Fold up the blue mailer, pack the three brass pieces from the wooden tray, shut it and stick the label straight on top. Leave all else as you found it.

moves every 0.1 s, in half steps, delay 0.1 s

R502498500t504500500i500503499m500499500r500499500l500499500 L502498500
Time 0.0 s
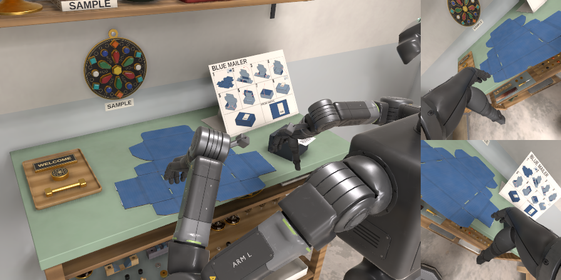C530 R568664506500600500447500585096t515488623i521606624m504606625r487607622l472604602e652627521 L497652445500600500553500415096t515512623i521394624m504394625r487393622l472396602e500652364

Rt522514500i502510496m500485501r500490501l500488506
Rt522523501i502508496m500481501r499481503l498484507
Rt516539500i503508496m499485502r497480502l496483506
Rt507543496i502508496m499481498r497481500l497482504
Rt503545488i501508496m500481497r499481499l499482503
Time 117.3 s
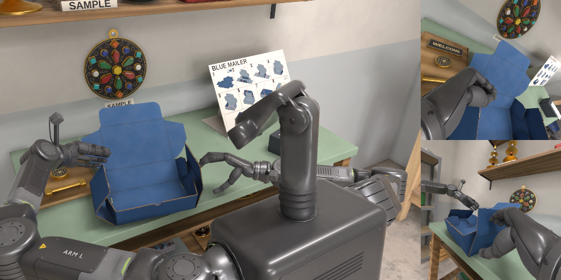C530 R508671486418553480444431546075t515502625i521591625m504592625r487593622l472594608e638663474 L431654490584536541551475418000t515458624i521449626m504451625r487449622l473447609e419636372

L515496476517506508500t501497499
L515496478517504508500t501498499m500500499
Ri501501500 L515498476515504508500i500502499e496508470
L515498476515504510500t501496499
L515498476515504510500
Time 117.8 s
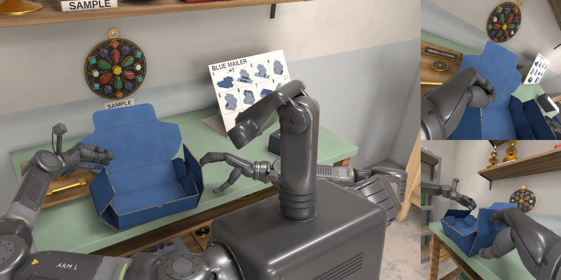C530 R508671486418553480444431546075t515502625i521592625m504592625r487593622l472594608e638663474 L434654484583537543549491413000t514460624i521451625m504450624r487449622l473447610e418639365

L515500478515502510500
L515498478515502508500
L512498480511502507500i500499500
L509498489506502503500t501496499
hold
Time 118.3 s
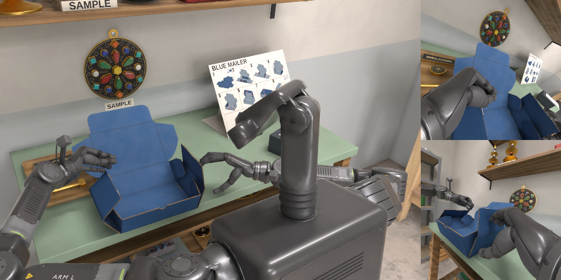C530 R508671486418553480444431546075t515502625i521592625m504592625r487593622l472594608e638663473 L437654480581538545548503412000t514461625i521451625m504450624r487449622l473447610e418642359

Ri499500500 Lt501496498
hold
hold
hold
R520500501495504507500i500499501 L489476495t500496499i501498500m500500501
R539502505487510512500 L475458491498498498500t500503500i501489503m500493502r499493501l499497500
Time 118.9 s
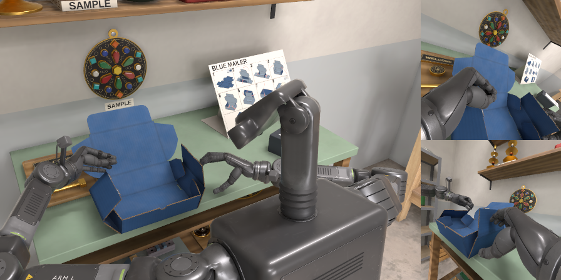C530 R508671486417553480445431546075t515502625i520592625m504592625r487593622l472594608e638663474 L437654480581537545548503412000t514461624i521451625m504450624r487449622l473447609e418642359

R553506507484512516500i501500500 L446460485492490497500t500517501i502480503m500485501r500484501l498483501
R553502507486512516500 L423480480485482494500t500525501i502472501m500475501r500474500l500473500
R552506509486512516500 L408496478481478490500t500522500i499477499m500482499r501482499e496472486
R550504510484512516500 L406502478481476490500t500512499m500485499r501489499l501488499
R549506508484514516500 L408508490477476491500t501504499i499494498r500495500l500495499
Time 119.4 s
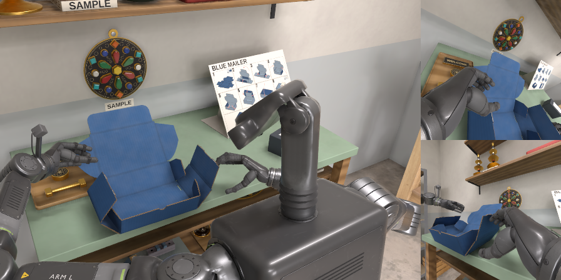C530 R521672489409537483461431561075t515502625i521592626m504592625r487593622l472594608e646681453 L418649476576539552559490420047t514486624i521422627m504425625r488424622l472421610e417636356

R551502507484514516500 L416514503470476490500m500496500
R551502507486512516500 L434526523466478488500
R547504508486510516500 L448536537464478488500t500499500
R531504506491508511500 L456542548462480489500
L460542550464482488500
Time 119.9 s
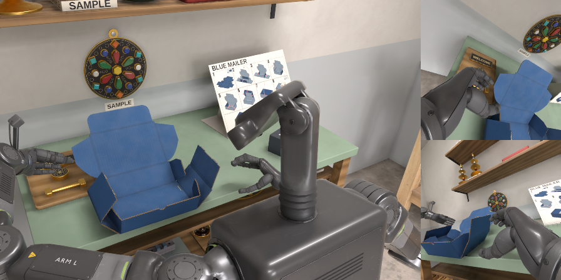C530 R532673491404524489476435572075t515502625i521592626m504592625r487593622l472594608e647690435 L400656481571546554570463439051t515486624i522420626m504421625r487421622l472418609e419631370

R504498499 L474540546473486491500
L487536540483490496500
L498526531
L503518522
L504510512
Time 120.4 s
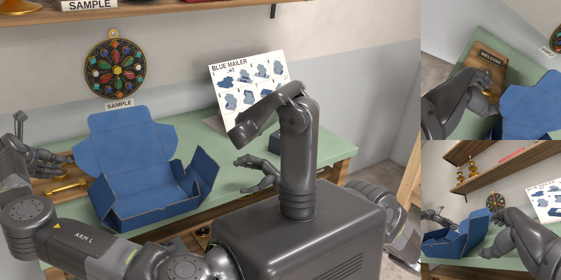C530 R533673491403524490476435572075t515502625i521592626m504592625r487593622l472594608e647691434 L396664490569550552572452450050t515486624i522420626m504421625r487421622l472418609e423631385

R500498498 L502502504500500500500
hold
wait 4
R502498498
R506496497 L500496498
hold
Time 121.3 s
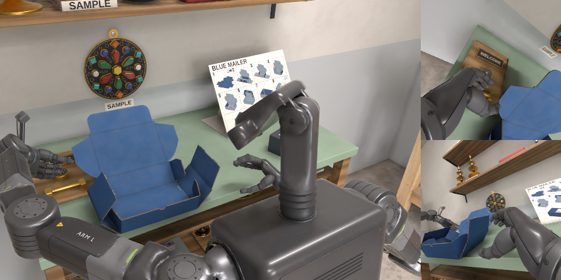C530 R533673491403524490476435572075t515502625i521592626m504592625r487593622l472594608e647691434 L397665492569550552572452450050t515486624i522420626m504421625r487421622l472418609e424632388

hold
hold
R500476502498494484500e535436556 L515498506t500499500i499501499m500501500r500501500l500502500e502492502
R501452508498490470500 L528498515t500495500i499505499m500505500r500505500l500506500
R501444510502488466500 L533496518500502500500i500505500r500506500l500506500
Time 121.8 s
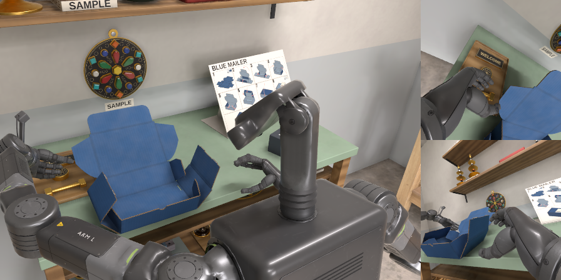C530 R533670491405530487470437572075t515502625i521592626m504592625r487593622l472594608e653678444 L398665492569550552572452450049t515485624i521421625m504421625r487421622l472419609e425630388

R503464506501492476500 L524500513t500496500i500504500m500505500r500506500l500506500
R500472502500494482500 L515498506t500496500i500504500m500504500r500506500l500506500
R500476500500496486500 L513498504i500504500m500504500r500506500l500506500
R500476502500496486500 L513496504t500497500i500504500m500504500r500506500l500505500
R498478500500494486500 L513498506t500497500i500504500m500504500r500506500l500505500
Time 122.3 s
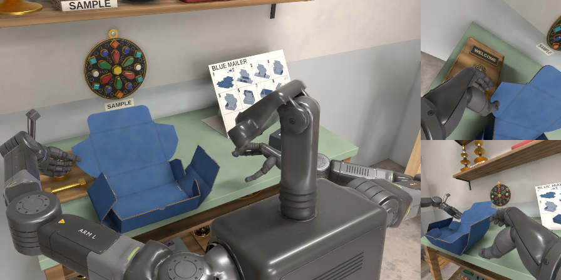C530 R533663493413546482455444570075t515502625i521592626m504592625r487593622l472594608e658655457 L403665495570550551572452450036t515479624i521428625m504428625r487430622l472429609e425630388

R500476502500494486500 L513498504t500496500i500504500m500504500r500506500l500505500
R502478502500496488500 L513498504502502500500t500496500i500504500m500504500r500506499l500505500
R500482500501496490500 L510496503t500496500i500504500m500504500r500506499l500505500
R498484500501496490500 L508496503t500496500i500504500m500504500r500506500l500505500
R500486502500498488500 L508498503500500498500t500496500i500504500m500504500l500505500
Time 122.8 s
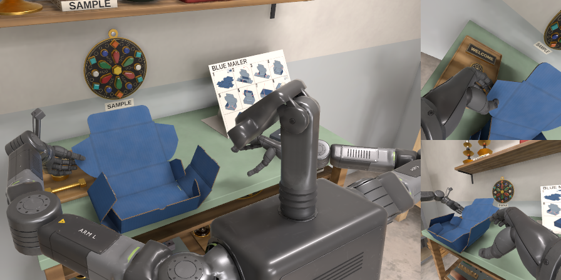C530 R534659493420555478447449568075t515502625i521592626m504592625r487593622l472594608e658639462 L405665497570550551571452449025t515474624i521434625m504435625r487440621l472437609e425631388

R500484502502498488500 L508498503500502498500t500496500i500504500m500505500r500505500l500505500
R498484500501498490500 L508498503t500496500i500504500m500505500r500506500l500505500
R496484501501498492500 L508498503t500496500i500504500m500505500l500505500
R496484501501498490500 L510498501t500496500i500504500m500505500l500504500
R496484501501496490500 L510498501t500496500i500504500m500505500
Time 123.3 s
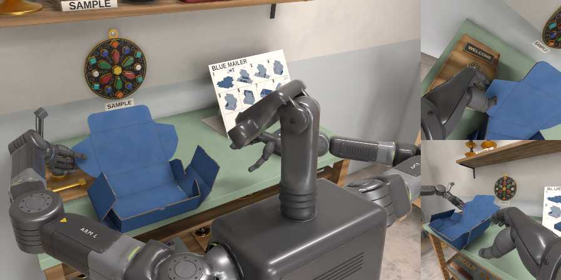C530 R533656494426563477441454566075t515502625i521592626m504592625r487593622l472594608e657637464 L407665498571549550570451448012t515468624i521440625m504442625r487448622l472445609e425631390

R494484499502496488500 L508496501500502500500t500495500i500504500m500505500
R479480495505490477500 L510494503501508496500t500495500i500504500m500504500
R461472493510486464500 L514492502501514490500t500501500i500505500m500503500
R444472489514484456500e412512580 L514492500500516488500t500498500i500502500m500501500r500501499l500501500
R436474486518484453500 L514490500500518488500t501489496i500504498m500502498r500502499l500503500
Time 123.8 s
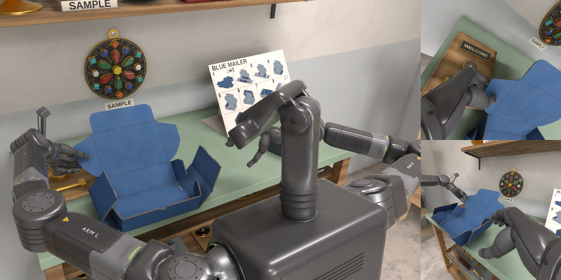C530 R528652493442578475427465559075t515502625i521592626m504592625r487593622l472594608e646640475 L411664499576546546565449444002t515465625i521447626m504448626r487449622l472447609e428632394

R431482481518482453500 L514488496503516490500t502479492i499507496m501504497r501503499
R426488477518482455500 L513486492505514491500t503474489i499511495m501507497r501504498
R418498472521488457500 L511486489505512493500t502477490m501507497
R411512467523494461500 L511488491505512493500i499512495
R410526461522498467500e363466532 L511490493503510494500m500507496
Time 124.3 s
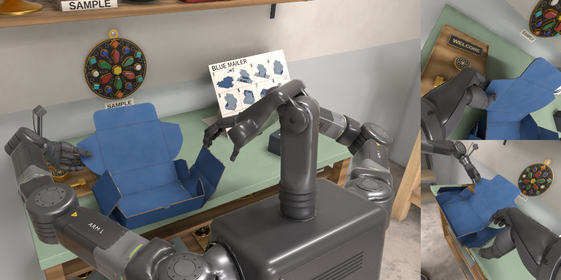C530 R513650490476595482412486546075t515502625i521592626m504592625r487593622l472594608e620636489 L413662498584539538554446436000t516460624i521447625m505449625r488450621l472450609e430633398

R412536461521502473500 L507492493501508496500
R415540463521504477500 Lr500502499
R418538462520506479500 L505494495
R444526473514504486500
R476510487
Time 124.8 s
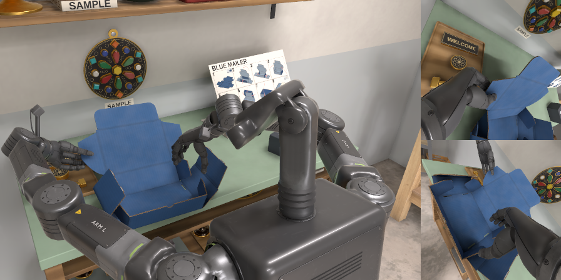C530 R490659481501600501411501546075t515502625i521592626m504592625r487593622l472594608e583629493 L415661497587536533549445432000t516460624i520447625m504449625r487451621l472450609e432633400

L512496500
L523496503500500498500
L535498506
L541498507502500498500
L545496508502500498500e488500481
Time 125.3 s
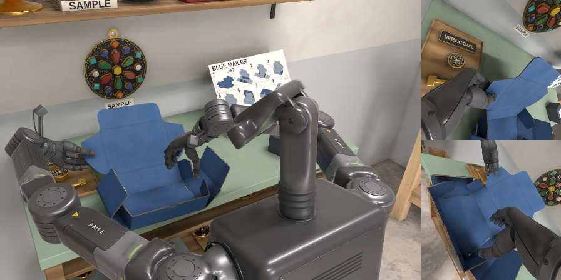C530 R489660480502600503411501546075t515502625i521592626m504592625r487593622l472594608e582629493 L418661498587535534548445432000t516460624i520447625m504449625r487451621l472450609e430634398

R502498498 L545498508502500498500e492500487
L543498508502500498500e495500493
L539498509502500498500
L527498505
hold
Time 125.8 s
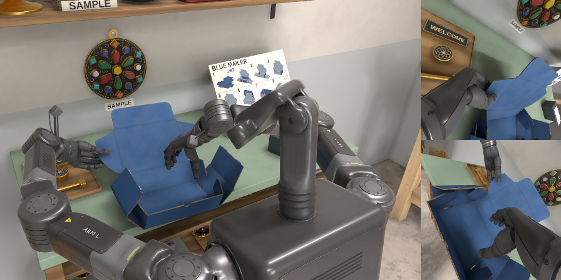C530 R489660480502600503411501546075t515502625i521592626m504592625r487593622l472594608e582629493 L428661501588533534547445431000t516460624i520447625m504449625r487451621l472450609e428634393

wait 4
L504496499
hold
hold
Lt501478490r500501500
hold
hold
R506530497500504500500 L501502496502500498500
R507564495500508500500 L499508494503500496500
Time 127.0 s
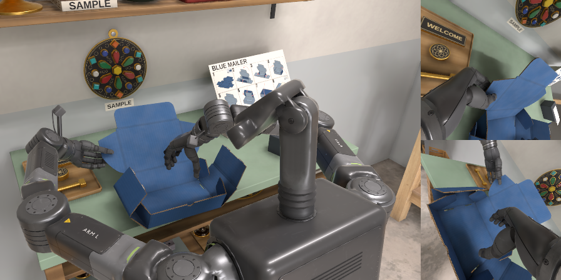C530 R489660480502600503411501547075t515502625i521592626m504592625r487593622l472594608e583630493 L429661501588533534547445431000t515460624i520447625m504449625r487451621l472450609e427634393

R507586495500508500500 L497512494503500494500
R506582497500506500500e506540499 L496512497503500494500
R504578499e506536499 L499506496
R504572498
R502560498 L502498498502500500500
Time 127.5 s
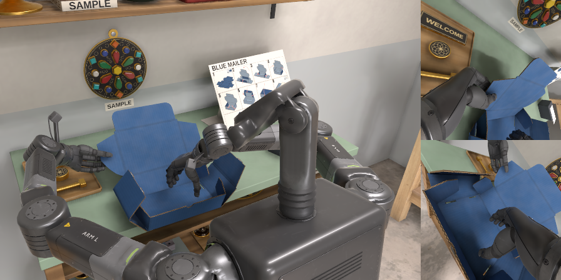C530 R489681479503600502414501551075t515502625i521592626m504592625r487593622l472594608e584640493 L428664500589528535545445430000t515460624i520447625m504449625r487451621l472450609e427637393

R502542500 L502496498
R502526500 L503494496502500502500
R504516499 L507490491506500503500
L512482480515500508500
L516476472524500513500
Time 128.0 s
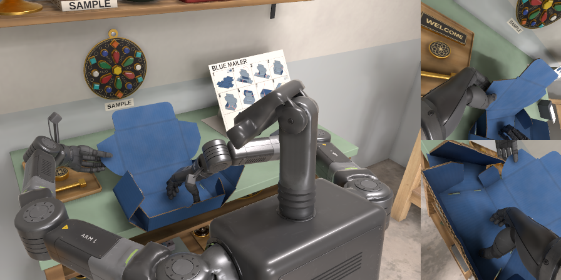C530 R489689479502600503414500551076t515502625i521593625m504592625r487593622l472594608e585644492 L429663499589528536545448427000t515460624i520447625m504449625r487450621l472450609e425638388

R502504498 L520474465528500516500
Ri500499500 L521474463530500516500
L523478463530500516500e481510434
Rm500500501 L525480462530500516500
L525484460530500516500
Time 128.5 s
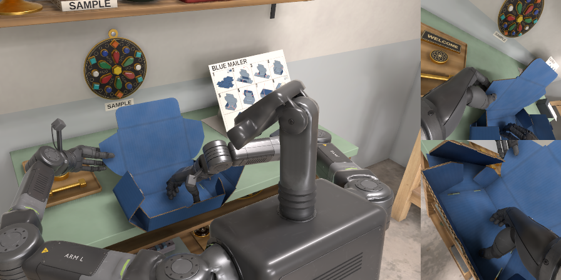C530 R489689479502600503414500551075t515502625i521592625m504592625r487593622l472594608e585644492 L433657491585531543551475418000t515460624i520447625m504449625r487450621l472450609e419640371

L525488458530500516500
Ri499500500 L525492458530502516500t500479491
L525496458528502516500
L527502458528502516500
L525506460528500515500
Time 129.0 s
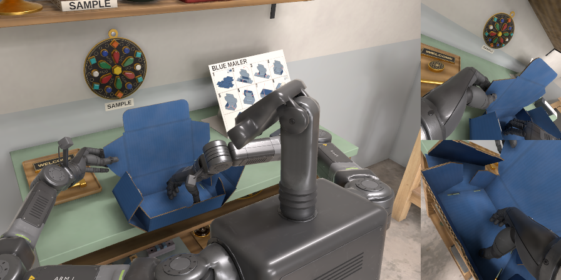C530 R489689479502600503414500551075t515502625i521591625m504591625r487593622l472594608e585644492 L438655482581531551553502415000t515460624i520447625m504449625r487450621l472450609e418646359

Rm500502501 L518508471520500512500
Ri501500500 L512508482511500507500
L507508491504502503500
L504508498
hold
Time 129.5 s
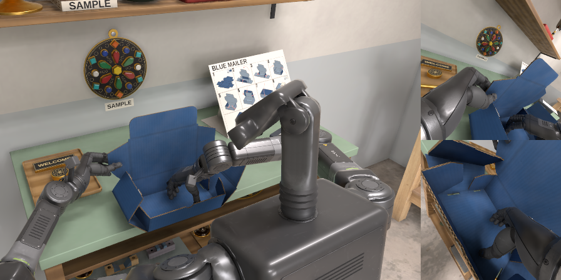C530 R489689479502600503414500551075t515502625i521591625m504591625r487593622l472594608e585644492 L441654476578529556552520417000t516460624i520447625m504449625r487450621l472450609e420653352

hold
R504476498500500498500 L499508506494500497500
R505446495500500500500 L496510513487500494500
R505412493m500501500 L496510513487500494500
R509400493498498500500m500499499e499444504 L499510508
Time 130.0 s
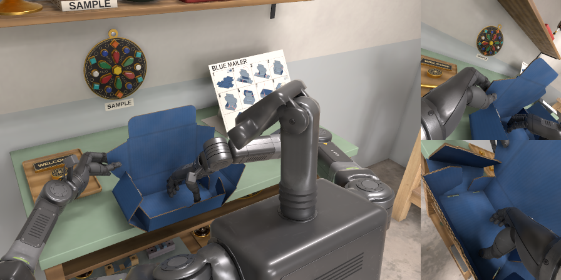C530 R490682479502600503414500551075t515502625i521591625m504593626r487593622l472594608e584640493 L440654478578529555552516416000t516460624i520447625m504449625r487450621l472450609e419650353

R522394499496494501500e515440504 L502510504494502499500
R541398509494490501500
R570416523490482503500 L504510501
R589434533487476506500
R604444541485474506500
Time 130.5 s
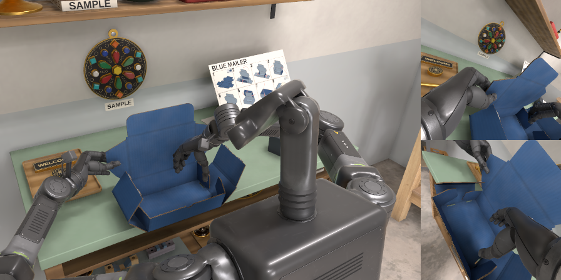C530 R499659481500600499410501543075t515502625i521591625m504592625r487593622l472594608e598631493 L440654478579529554552514416000t516460624i520447625m504449625r487450621l472450609e419650354

R606452543485476506500 Lt498479491r501502499
R608464542485482506500
R610478542483490506500
R612488542483498506500e608510460
R614496542481502507500e605506452
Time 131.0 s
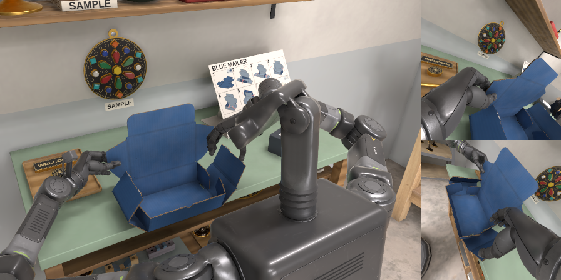C530 R526650491495599485404500528075t515502625i521591625m504592625r487593622l472594608e626633487 L440654478579530554552514416000t516460624i520447625m504449625r488450621l472450609e419650354

R614502540481506507500
R608512537479508507500
R579538516476514515500
R545568492473522524500
R519588473471526528500
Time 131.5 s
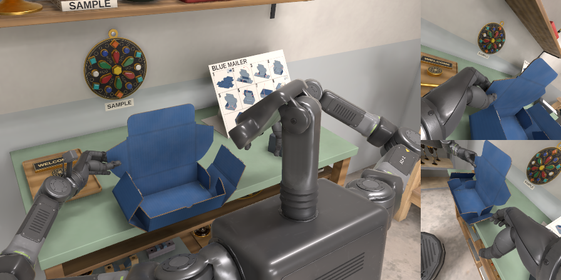C530 R550655498484593468407496536075t515502625i521591625m504592625r487593622l472594608e649636472 L440654478579530554552514416000t516460624i520447625m504449625r488450621l472450609e419650354

R504592465473528528500
R493586463477526527500
R485576466485524524500
R478564469491520521500
R476550471496518517500
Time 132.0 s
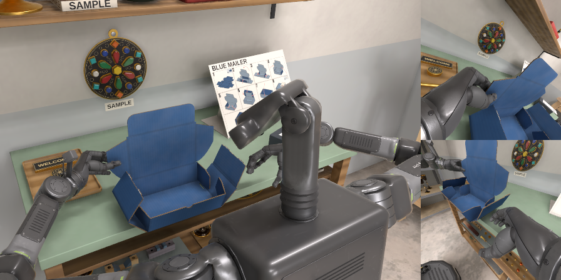C530 R548675490456579458419485557075t515502625i521591625m504592625r487593622l472594608e659635462 L440654478579530554552514416000t516460624i520447625m504449625r488450621l472450609e419650354

R484528482499512510500
hold
R500500500500500502500 Lt497480491
hold
hold
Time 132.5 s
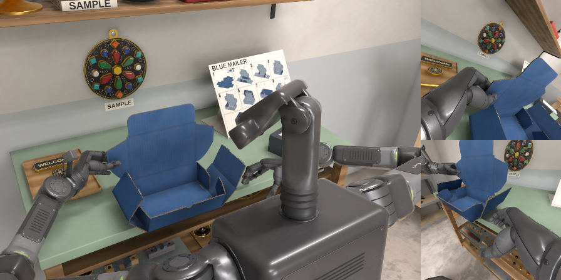C530 R545681487448575460424481562075t515502625i521591625m504592625r487593622l472594608e659635461 L440654478579530554552514416000t516460624i520447625m504449625r488450621l472450609e419650354

hold
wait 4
Re500510498 Le500504502
Le498496502
R500500498
Re500508498
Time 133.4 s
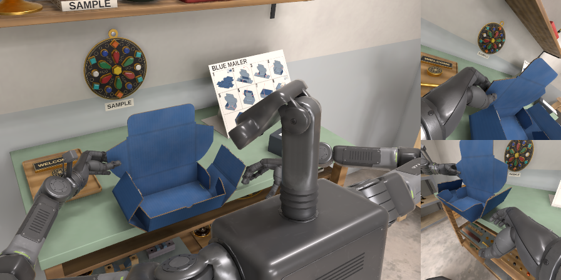C530 R545681487448575460424481562075t515502625i521591625m504592625r487593622l472594608e659637461 L440654478579530554552514416000t516460624i520447625m504449625r488450621l472450609e419649354

hold
Re503514496
hold
Re501518496
Re499520496
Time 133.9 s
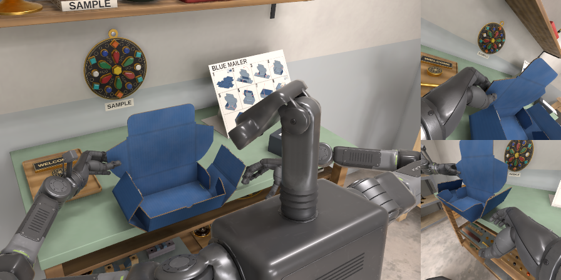C530 R545681487448575460424481562075t515502625i521591625m504592625r487593622l472594608e660639460 L440654478579530554552514416000t516460624i520447625m504449625r488450621l472450609e419649354

Re501526494
Re499528494
R496498497501504508500e503524490
R487492492505510526500e511520478
R480490488508518543500e515552460
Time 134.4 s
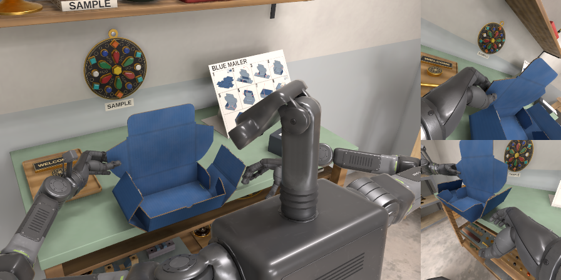C530 R545680487444573461426477563075t515502625i521591625m504592625r487593622l472594608e661645458 L440654478579530554552514416000t516460624i520447625m504449625r488450621l472450609e419649354

R476488489509522551500e508602440
R476492489509524551500e492646420
R476490489509524551500e467666403
R474490487508522549500
R472490485508522549500
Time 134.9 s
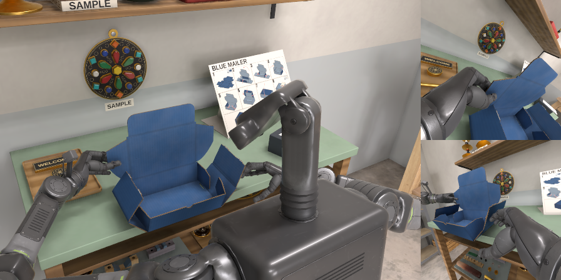C530 R538677485413545480456446572075t515502625i521591625m504592625r487593622l472594608e656679437 L440654478579530554552514416000t516460624i520447625m504449625r488450621l472450609e419649354

R466490484510522545500
R457488477511524541500
R444484469513526535500
R441488467509522525500
R444492475504518516500
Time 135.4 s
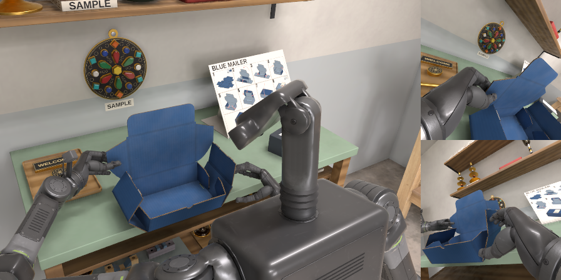C530 R527673480401513502492430571075t515502625i521592625m504592625r487593622l472594608e625708408 L440654478579530554552514416000t516460624i520447625m504449625r488450621l472450609e419649354

R457496497501510508500
R472496518
R483498526
R489498524
R494498513t499501500
